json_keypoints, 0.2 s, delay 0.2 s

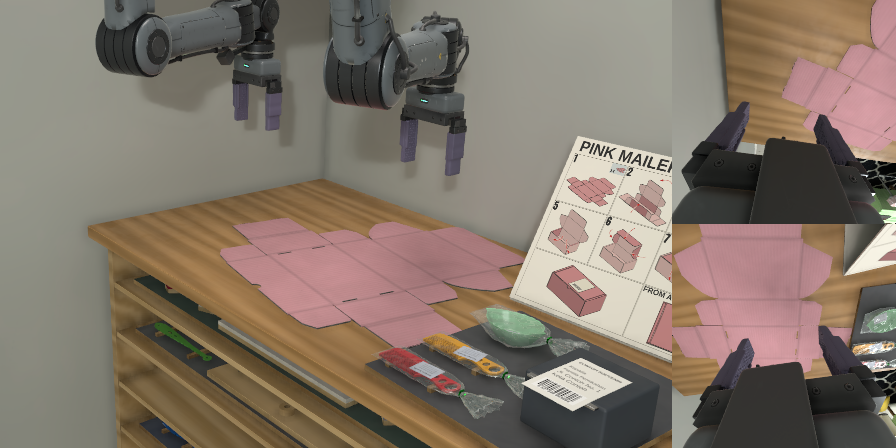R 463 -26 212, 0 0 -100, 0 -100 0, 94. L 391 380 217, 0 0 -100, 0 -100 0, 94. Base. Camera -646 -1022 603, 63 70 -33, 75 -66 4
{"right": {"points": [462.5, -25.8, 332.1, 462.6, 31.1, 212.1, 462.6, -82.9, 212.1]}, "left": {"points": [391.1, 379.9, 336.8, 391.1, 322.9, 216.9, 391.1, 436.9, 216.8]}, "base": [0.0, 0.0, 0.000]}

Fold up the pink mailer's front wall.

{"right": {"points": [411.4, -6.3, 300.2, 397.0, 47.7, 179.7, 428.5, -61.9, 180.8]}, "left": {"points": [386.6, 323.9, 313.9, 385.9, 280.0, 194.4, 391.6, 364.8, 193.5]}, "base": [0.4, 0.3, 0.000]}
